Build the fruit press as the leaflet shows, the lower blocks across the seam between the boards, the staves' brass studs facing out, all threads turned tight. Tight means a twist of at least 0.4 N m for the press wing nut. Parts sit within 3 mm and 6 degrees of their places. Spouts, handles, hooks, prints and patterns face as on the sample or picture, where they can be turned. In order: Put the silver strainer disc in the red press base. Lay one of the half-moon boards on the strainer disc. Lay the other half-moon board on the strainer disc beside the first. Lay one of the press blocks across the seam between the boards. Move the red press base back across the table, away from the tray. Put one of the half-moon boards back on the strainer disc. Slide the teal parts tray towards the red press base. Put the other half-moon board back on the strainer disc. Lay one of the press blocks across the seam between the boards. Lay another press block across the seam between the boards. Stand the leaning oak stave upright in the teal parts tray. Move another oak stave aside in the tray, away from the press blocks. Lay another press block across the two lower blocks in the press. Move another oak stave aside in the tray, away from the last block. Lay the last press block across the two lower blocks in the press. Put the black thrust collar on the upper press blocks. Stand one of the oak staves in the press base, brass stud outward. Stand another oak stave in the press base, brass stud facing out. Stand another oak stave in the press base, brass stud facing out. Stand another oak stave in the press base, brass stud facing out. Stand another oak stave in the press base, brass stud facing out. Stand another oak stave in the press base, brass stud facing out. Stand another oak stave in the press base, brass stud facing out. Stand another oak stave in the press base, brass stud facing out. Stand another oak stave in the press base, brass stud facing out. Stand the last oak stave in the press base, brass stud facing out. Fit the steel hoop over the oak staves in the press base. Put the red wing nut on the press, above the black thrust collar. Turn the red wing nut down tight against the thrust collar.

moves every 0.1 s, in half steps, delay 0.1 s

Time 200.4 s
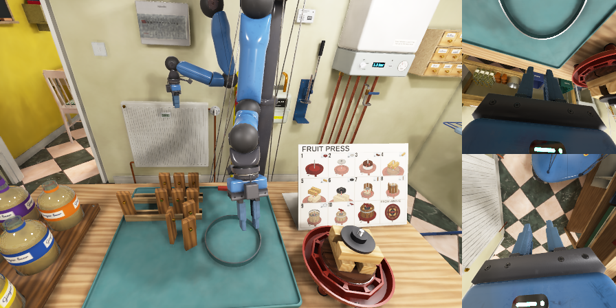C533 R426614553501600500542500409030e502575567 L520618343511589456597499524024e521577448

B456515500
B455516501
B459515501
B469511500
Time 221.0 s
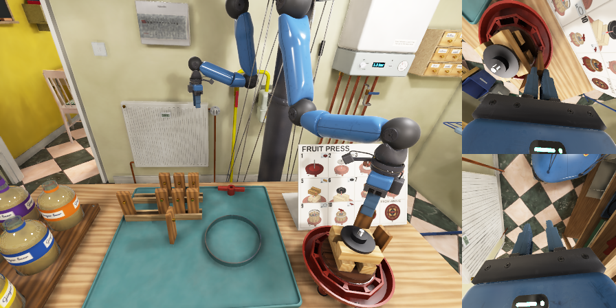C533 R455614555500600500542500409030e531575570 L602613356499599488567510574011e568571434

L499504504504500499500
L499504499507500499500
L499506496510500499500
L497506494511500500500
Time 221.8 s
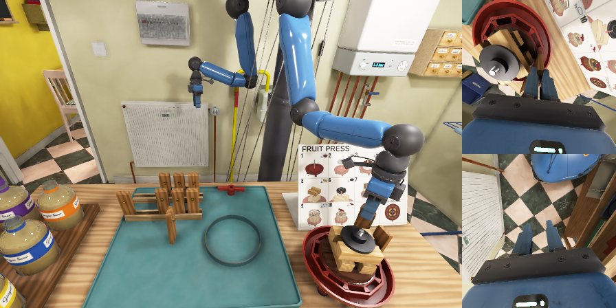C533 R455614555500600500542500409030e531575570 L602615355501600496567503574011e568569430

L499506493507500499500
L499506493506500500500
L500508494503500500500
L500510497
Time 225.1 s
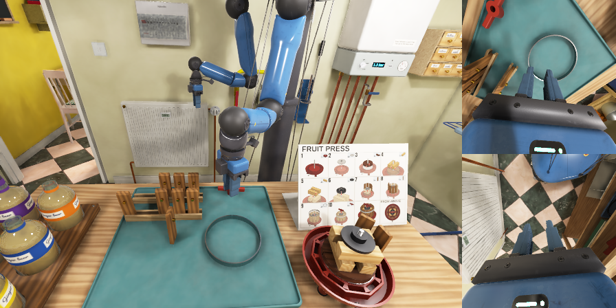C533 R455614555500600500542500409030e531575570 L503616376501600500549500413024e540575445

L391510530500550503500
L404510526501540501500
L422510522500530500500
L449508514500520500500
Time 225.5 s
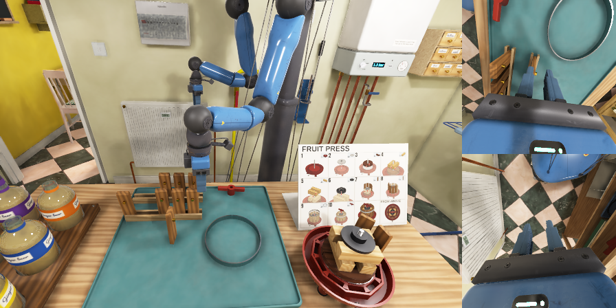C533 R454614555500600500542500409030e531575570 L480618382501600500516500401024e532573443

L472508506500510503500
L487506501500504503500
L496502501
hold
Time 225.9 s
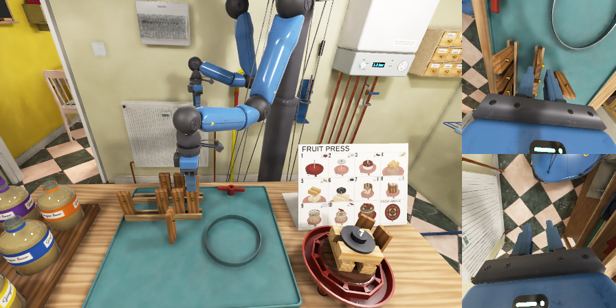C533 R454614555500600500542500409030e531575570 L475620383500600500508500400024e528572442

L500500500500500500500
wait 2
L500516500
L501530501
L501530501
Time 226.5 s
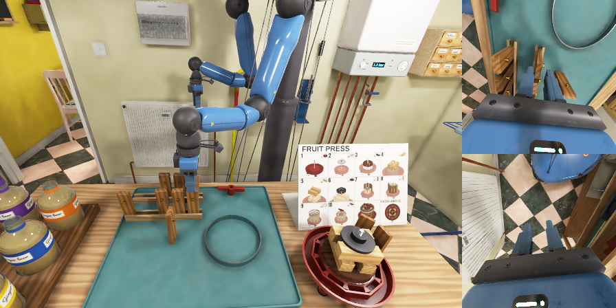C533 R454614555500600500542500409030e531575570 L474621383500600500508500400024e528572442

L500522500
L500510500
hold
hold
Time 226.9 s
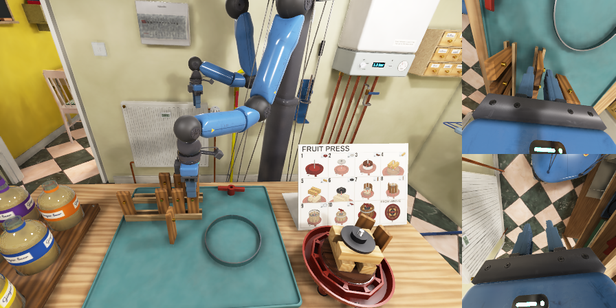C533 R455614555500600500542500409030e531575570 L474626384500600500508500400024e528572442

L500500500500500500476
hold
hold
hold
hold
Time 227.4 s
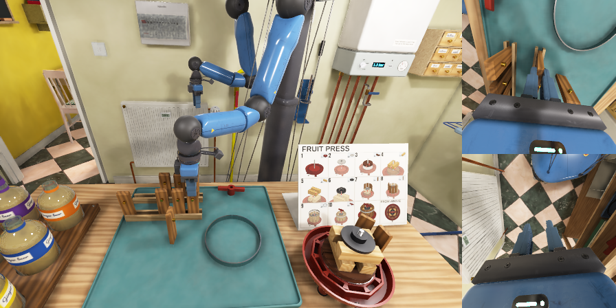C533 R455614555500600500542500409030e531575570 L474626384500600500508500400011e528572442

hold
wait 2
L501484501
L501468501
L503462500
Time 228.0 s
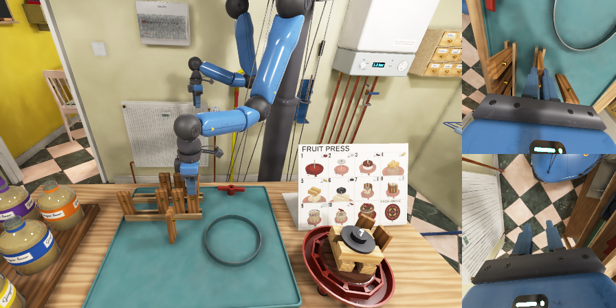C533 R454614555500600500542500409030e531575570 L475624384500600500508500400011e529572442

L507464499500498500500
L523474497500488500500
L544484496503478500500
L569488493501464501500
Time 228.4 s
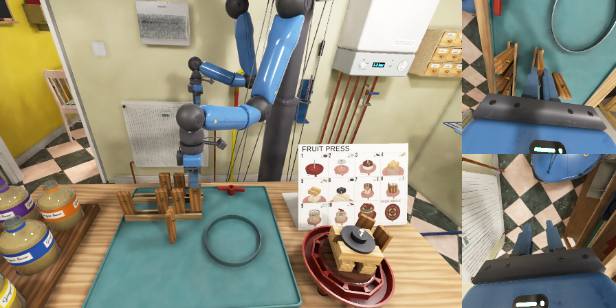C533 R454614555500600500542500409030e531575570 L478618383500600500514500401011e529572442

L588486491501448501500
L602486488501434501500
L612486487501424501500
L609486487501420501500
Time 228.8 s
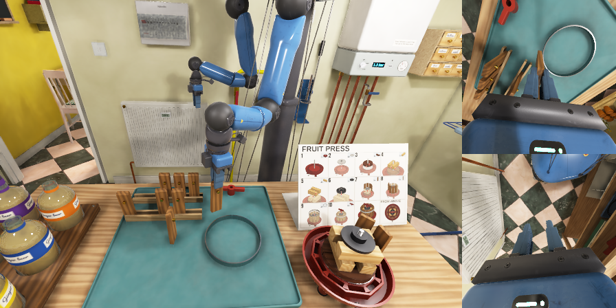C533 R455614555500600500542500409030e531575570 L498615381498600501554502416011e538575446

L603488487501418501500
L599490485500418503500
L596490485499418501500
L593490486499420501500
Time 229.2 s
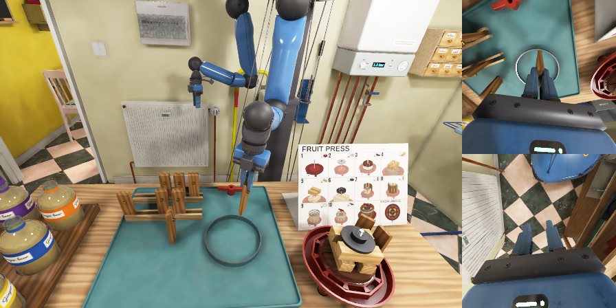C533 R455614555500600500542500409030e531575570 L521612378495600499593505463011e546577451

L595488484499420501500
L593488483499418501500
L595488481497418503500
L596484483496418501500
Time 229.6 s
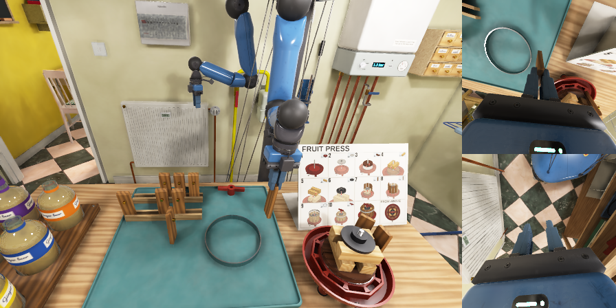C533 R455614555500600500542500409030e531575570 L542610375495600495597506525011e550578453

L599480483497418500500
L600478481497420500500
L602482477496422499500
L603496467497424497500
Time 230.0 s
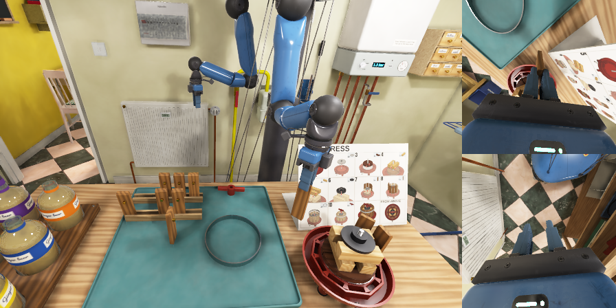C533 R455614555500600500542500409030e531575570 L564606372498600490564509576011e554577451

L600512459499430499500
L586520459499442499500
L566520464497458497500
L544518476497474497500
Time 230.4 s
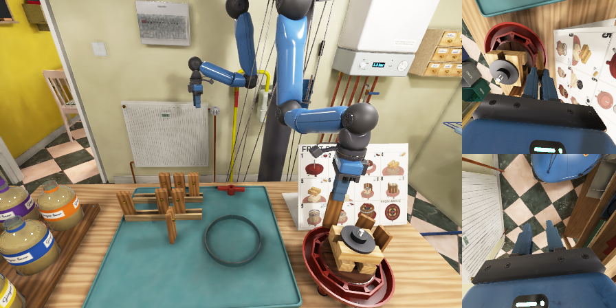C533 R455614555500600500542500409030e531575570 L584608363504599490521509597011e559575443

L523514489499486499500
L508506494
L503502497500498500500
hold
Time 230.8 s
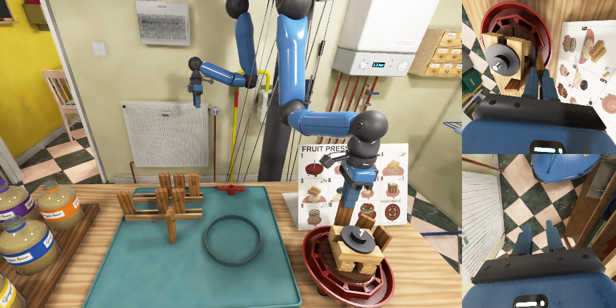C533 R455614555500600500542500409030e531575570 L589611361506599489511510599011e561574440

hold
hold
L500502500
L500506500
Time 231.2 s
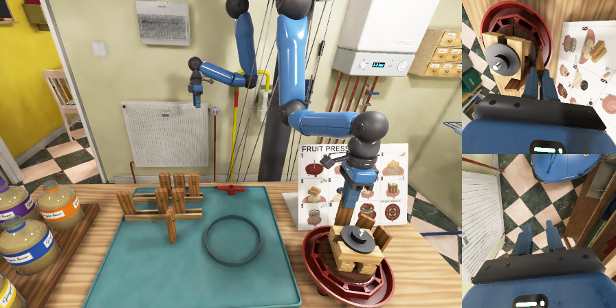C533 R455614555500600500542500409030e531575570 L589611361506599489511510599011e561574440

L500510500
L499510501
L497506503
L496502504
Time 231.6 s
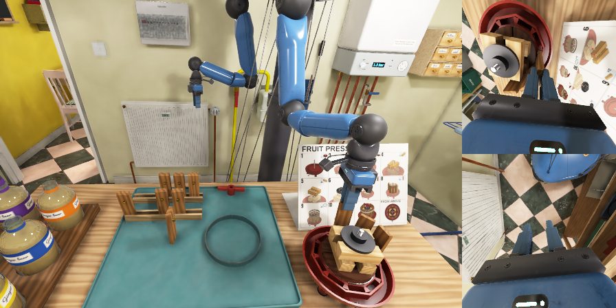C533 R455614555500600500542500409030e531575570 L589613361506599489511510599011e561574440

L496504504503498500500
L496504501504500501500
L499504499507500504500
L501504496509500506500
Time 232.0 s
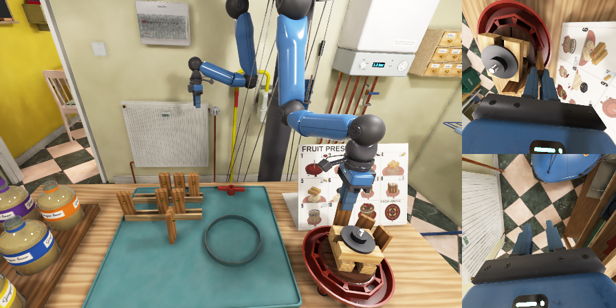C533 R455614555500600500542500409030e531575570 L589613361506599491510509599011e560574441

L501506496509500506500
L501506496507500504500
L501504496507500504500
L503506494506500506500
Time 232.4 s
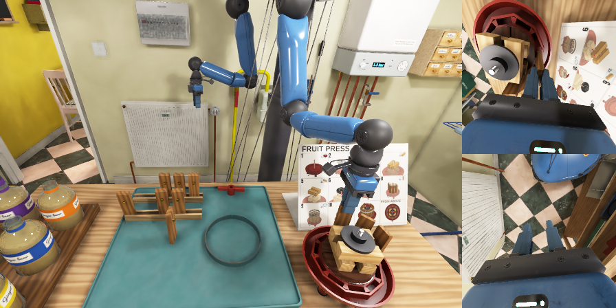C533 R455614555500600500542500409030e531575570 L589615360504600496510504599011e562573437

L503506494506500506500
L503506494506500503500
L501506493504500501500
L503508494503500503500
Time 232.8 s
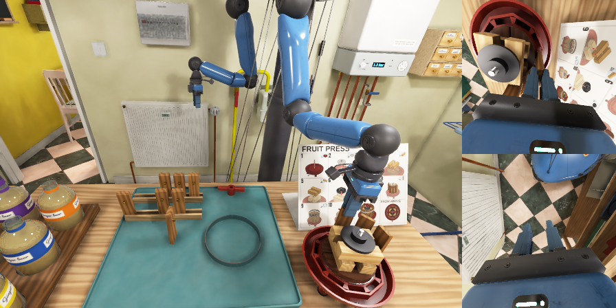C533 R455614555500600500542500409030e531575570 L590616359501600500510500599011e563571433

L503508497
L500510500499500501510
L499508499
hold
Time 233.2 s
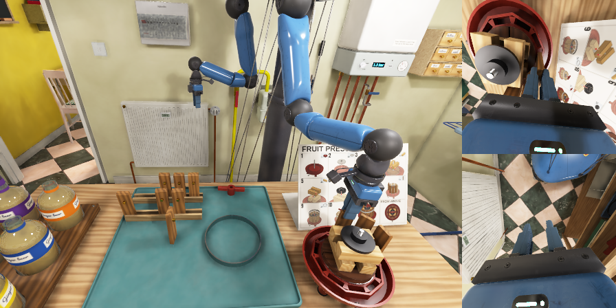C533 R455614555500600500542500409030e531575570 L591618358500600501510499599011e564571432

hold
hold
L500500500
hold
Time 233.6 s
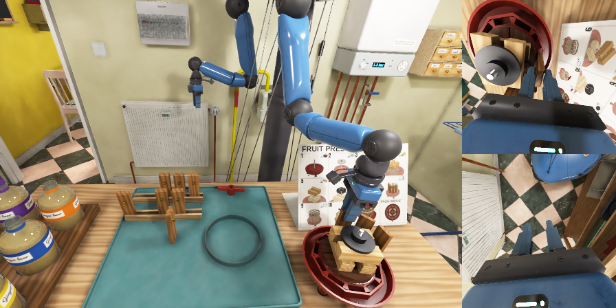C533 R455614555500600500542500409030e531575570 L590619358500600501510499599021e564571432

hold
hold
L500484500
L499470499
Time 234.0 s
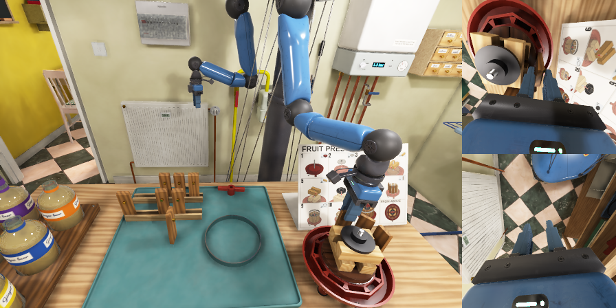C533 R455614556500600500542500409030e531575570 L590618358500600501510499599021e564571432

L492470500
L479478501501500499503
L455484503
L432486503500502500500
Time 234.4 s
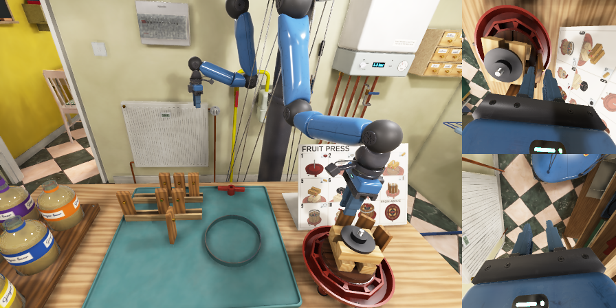C533 R455614555500600500542500409030e531575570 L587612358500600501510499599021e563571432

L408488505500510500500
L390488506500518500500
L381490506500532500500
L381492506499546501500
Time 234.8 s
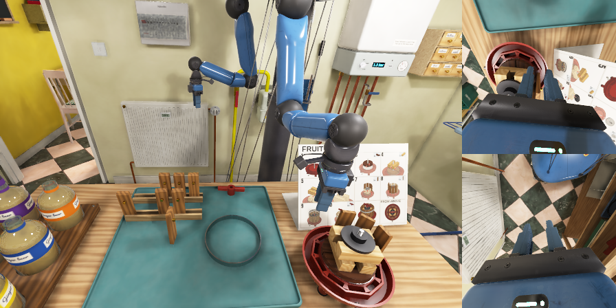C533 R455614555500600500542500409030e531575570 L566610359501600501520499598024e557572434

L380496505500556503500
L377500505501562501500
L377504505501566501500
L377510502501568501500
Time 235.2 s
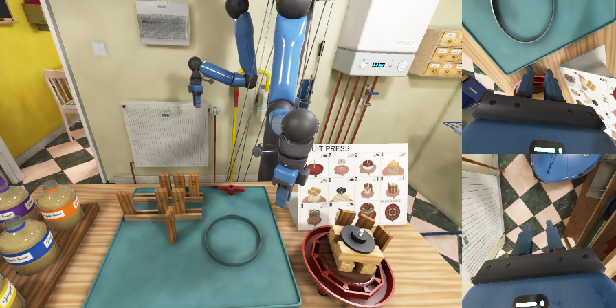C533 R455614555500600500542500409030e531575570 L539609360501600501560499580024e549573436

L377512502499568501500
L377510502499568501500
L377510502500566503500
L377512502501562501500
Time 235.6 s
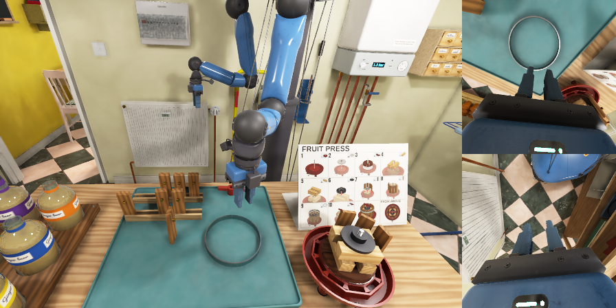C533 R455614555500600500542500409030e531575570 L511612360501600500592499540024e540571433

L378514500501556501500
L380514499500548503500
L380516499500534503500
L385518499499520501500
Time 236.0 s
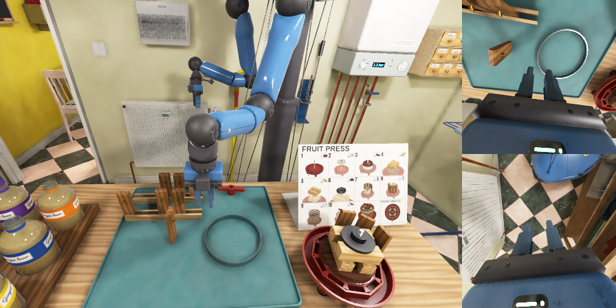C533 R455614555500600500542500409030e531575570 L485615360501600501600499501024e528566428

L402516499499508501500
L424512500
L449510500
L472510500
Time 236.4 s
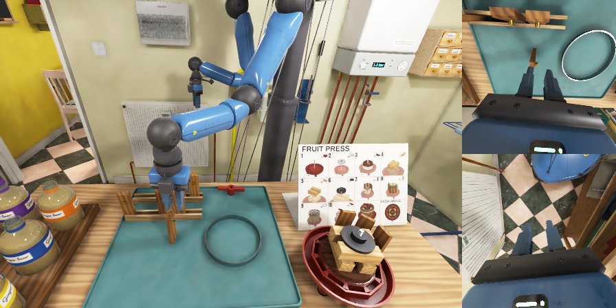C533 R454614555500600500542500409030e531575570 L465619360501600500600499494024e516558422

L487506499
hold
L499500499
hold
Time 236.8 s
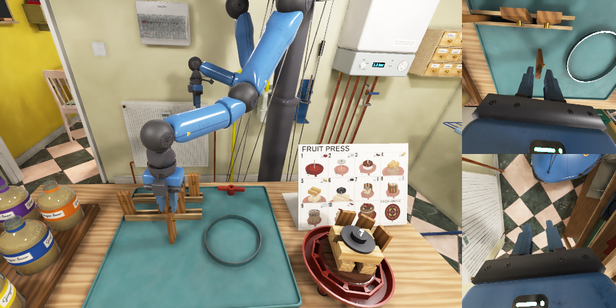C533 R455614555500600500542500409030e531575570 L462620360500600500600500495024e513556421

hold
hold
L501516501
L501532501
L500530500
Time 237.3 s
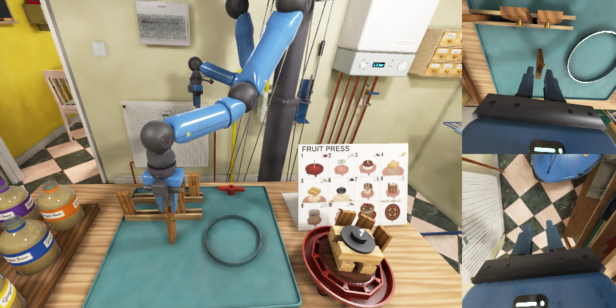C533 R454614555500600500542500409030e531575570 L462621360500600500600500495024e513556421

L500520500
L500512500
hold
hold
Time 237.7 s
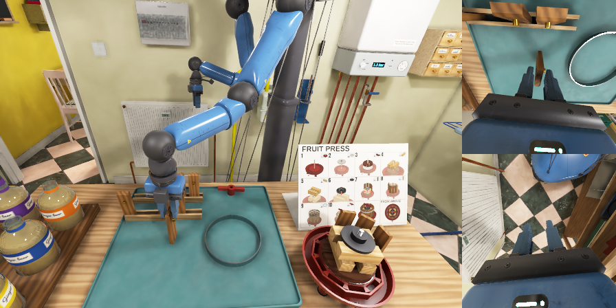C533 R454614555500600500542500409030e531575570 L462627360500600500600500495024e512555420

L500498500500500500476
hold
hold
hold
hold
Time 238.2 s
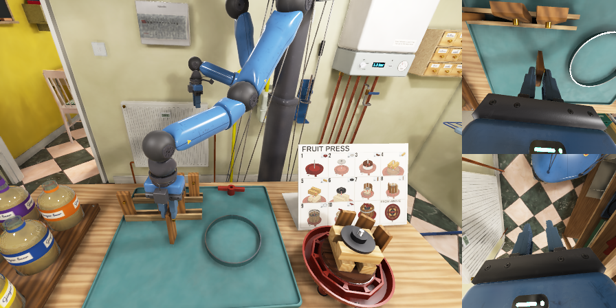C533 R455614555500600500542500409030e531575570 L462627360500600500600500495012e512555420

hold
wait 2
L501484501
L501470501
L500464500
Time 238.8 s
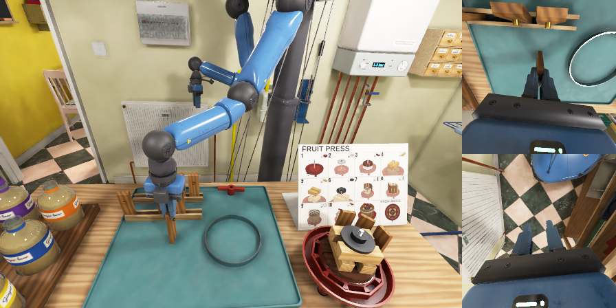C533 R454614555500600500542500409030e531575570 L462625360500600500600500495011e513555420

L506464500500498500500
L520472500500494500500
L537482500500486500500
L558484498499476501500
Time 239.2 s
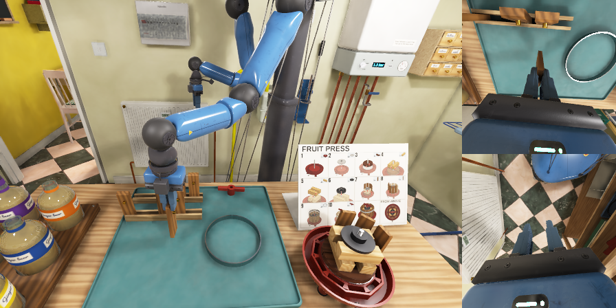C533 R454614555500600500542500409030e531575570 L464618360500600500600500497011e514557422

L579484497499466501500
L598484498499454501500
L609482495499444501500
L616484494499436501500
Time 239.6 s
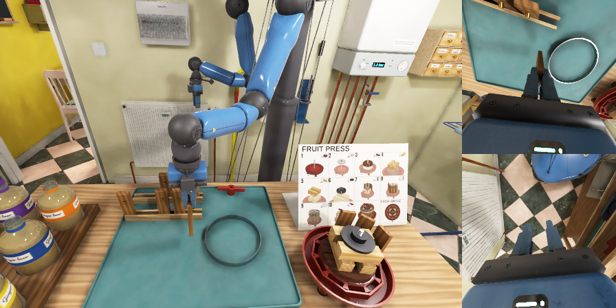C533 R454614555500600500542500409030e531575570 L480615359499600499597502523011e525565427

L617486492497432500500
L616488491496428501500
L616488488494426500500
L617488490496426499500
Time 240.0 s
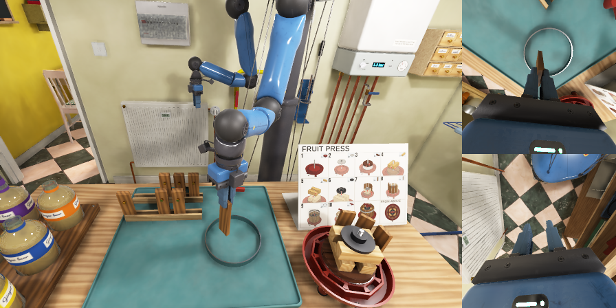C533 R455614555500600500542500409030e531575570 L506611358498600496573504568011e537571433

L619490494496424499500
L619494497496426499500
L619496497497428497500
L617498498497430497500
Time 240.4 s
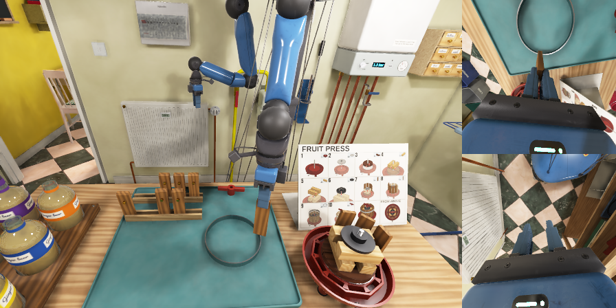C533 R455614555500600500542500409030e531575570 L532609357502600492525507597011e546573437

L616498500496434496500
L613500500499440496500
L607502500499448496500
L593504500499460496500
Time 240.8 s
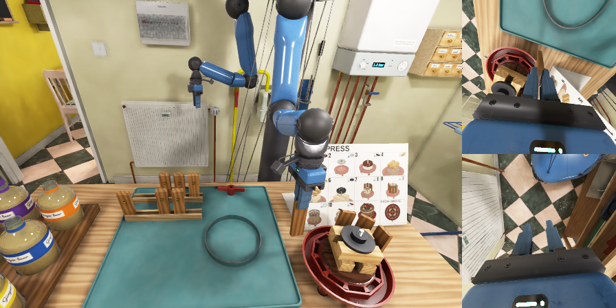C533 R455614555500600500542500409030e531575570 L558609357508599493475509596011e552574438

L574504500499470499500
L548506500499482499500
L525506500499490499500
L511504500
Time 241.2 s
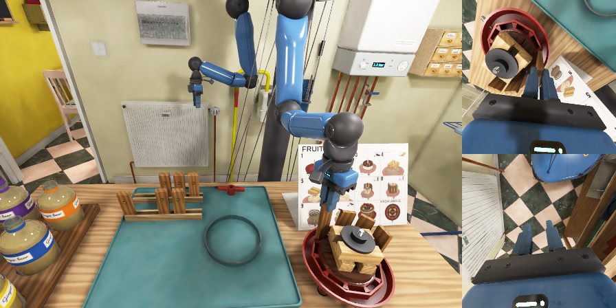C533 R455614555500600500542500409030e531575570 L574611357510599494453510588011e556573437

hold
L500500500501500499500
L500498500
L500498500500500500500
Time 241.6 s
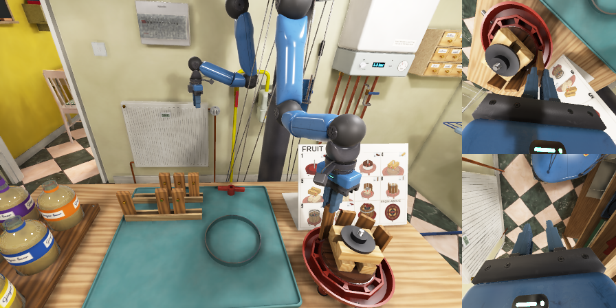C533 R454614555500600500542500409030e531575570 L576611357511599495451510587011e557573437

hold
hold
L500502500
L501506499
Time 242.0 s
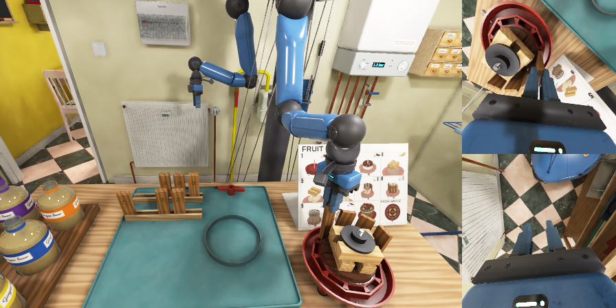C533 R455614555500600500542500409030e531575570 L576611357511599494451510586011e557573437

L503510500
L500508500
L497504500
L496502501
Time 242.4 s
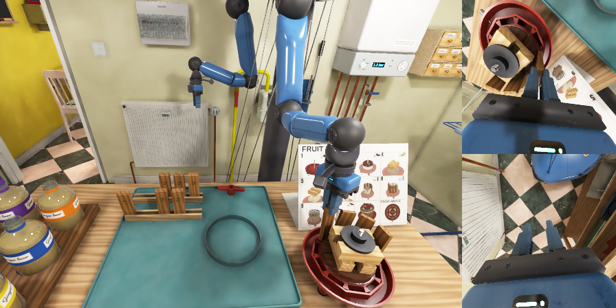C533 R455614555500600500542500409030e531575570 L576613357511599495451510587011e557573437

L494502503500500503500
L496500501501500504500
L500502497503500506500
L503504497504500510500
